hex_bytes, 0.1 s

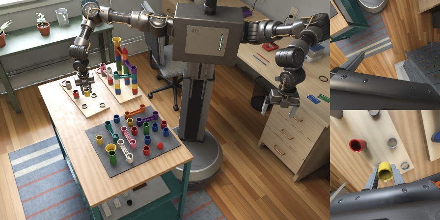R -439 1252 1385, 0 100 0, 95 0 31, 35. L 527 949 933, 0 100 -1, 99 0 -11, 110. Base. Camera 1368, 2 71 70, 100 -3 0

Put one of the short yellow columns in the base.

93A803810800800800FF3800800800800800800000800800800
